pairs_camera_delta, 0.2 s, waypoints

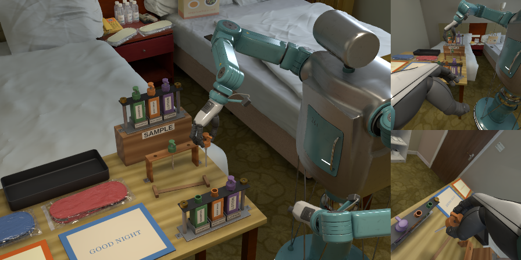R 35 35 1612, 2 83 56, -83 33 -46, 24, tips 15 28 124, 24 67 126, 6 67 125. L 324 241 1358, 39 34 86, 81 32 -49, 58, tips 15 -10 124, 24 -83 125, 7 -83 125. Base. Camera 1220, -1 -83 -56

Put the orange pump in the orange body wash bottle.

R: position x=+15 y=+26 z=-45 rotation rx=+0.0 ry=-2.5 rz=-1.6 grip=-15 thumb thumb_x=+1 thumb_y=+11 thumb_z=-3 index index_x=-1 index_y=-6 index_z=-2 middle middle_x=+0 middle_y=-6 middle_z=-2 | L: position x=+0 y=+0 z=+0 rotation rx=+0.0 ry=+0.0 rz=+0.0 grip=+1 thumb thumb_x=+0 thumb_y=+0 thumb_z=+0 index index_x=+0 index_y=+0 index_z=+0 middle middle_x=+0 middle_y=+0 middle_z=+0 | base forward=+0 left=+0 turn_left=+0.0
